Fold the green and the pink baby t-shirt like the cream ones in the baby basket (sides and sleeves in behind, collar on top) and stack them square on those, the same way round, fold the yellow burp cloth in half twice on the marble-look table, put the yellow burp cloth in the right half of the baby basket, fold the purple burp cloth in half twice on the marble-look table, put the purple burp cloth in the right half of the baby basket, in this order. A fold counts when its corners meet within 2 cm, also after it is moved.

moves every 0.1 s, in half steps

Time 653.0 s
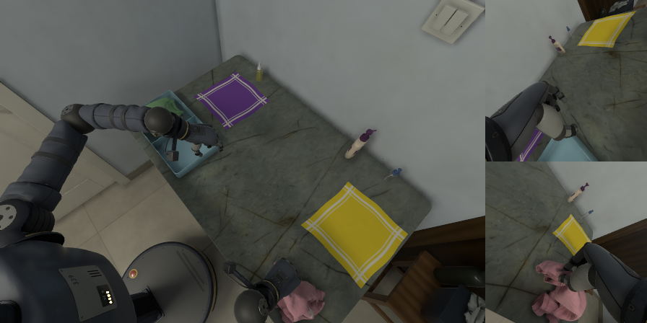C563 R528685245516598488569498573000t515537625i517552626m506545563r490543556l478542551e516632153 L470666340500600500403500476033t515487624i515420625m507456574r490459566l479461560e371637354

R491440511506486500500
R491440514507486498500
R490440515505488497500
R489440517505488497500
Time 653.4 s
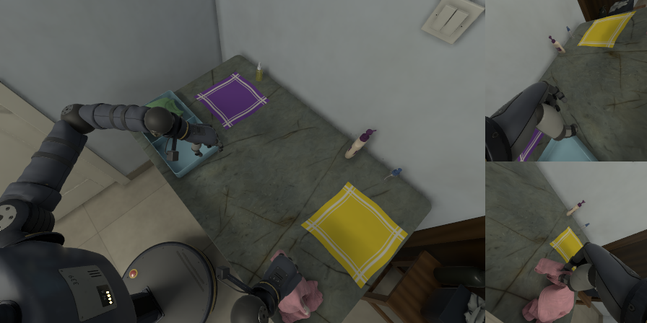C563 R526671248519598494561493579000t515537625i517552626m506545563r490543556l478542551e515629151 L470665340500600500403500476033t515487624i515420625m507456574r490459566l479461560e371637353

R489442517504486498500
R487442515506486500500
R487442518507486498500
R486444520505486497500
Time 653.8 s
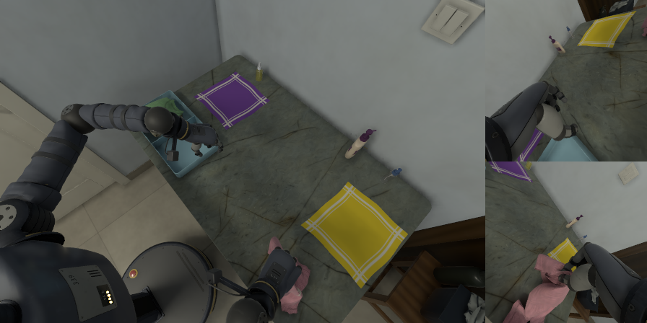C563 R523659252521598500552489585000t515537625i517552626m506545563r490543556l478542551e515626152 L470665340500600500403500476033t515487624i515420625m507456574r490459566l479461560e371637354

R486446520505488497500
R486448520507488498500
R485448521507486498500
R485448521507486498500e502480513
